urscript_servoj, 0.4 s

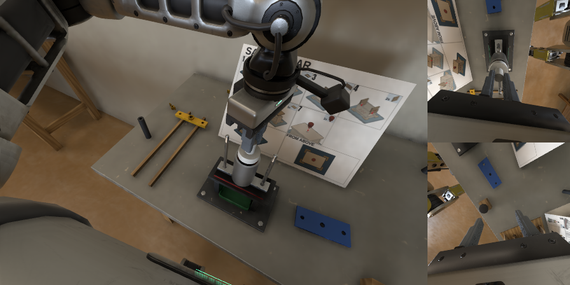R joints 105 80 -82 131 -73 105 -14, 299 -300 290, 0 0 -100, 92 -39 0, 70. L joints 102 23 -92 115 -79 87 -22, 338 32 237, 0 0 -100, -92 40 0, 18. Torso joints 443. Base. Head 20 52. Camera 111 26 509, 58 21 -79, 34 -94 0
servoj([1.8280, 1.3928, -1.4279, 2.2831, -1.2697, 1.8318, -0.2405]) # right
rq_move(92) # right
servoj([1.7836, 0.4006, -1.6139, 2.0064, -1.3775, 1.5259, -0.3839]) # left
rq_move(212) # left
set_torso([0.443])
set_base([0.000, 0.000, 0.0000])
set_head([0.3494, 0.9068])

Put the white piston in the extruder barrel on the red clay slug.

servoj([1.7689, 0.4021, -1.6271, 2.0120, -1.3975, 1.5137, -0.3811]) # left
rq_move(254) # left
set_base([0.000, 0.000, -0.0002])
set_head([0.3476, 0.9062])
